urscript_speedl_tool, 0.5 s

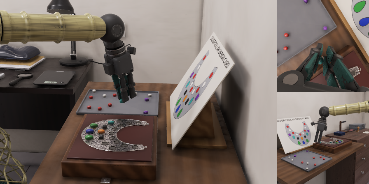R -37 435 1152, 20 97 16, 58 1 -81, 12. Base. Camera 1380, 0 35 94, 100 -1 0

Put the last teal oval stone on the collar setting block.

speedl(in_tool([-0.169, 0.200, -0.058, -0.18, 0.01, 0.69]), a=5)
rq_move(237)
set_base([0.000, 0.000, 0.000])
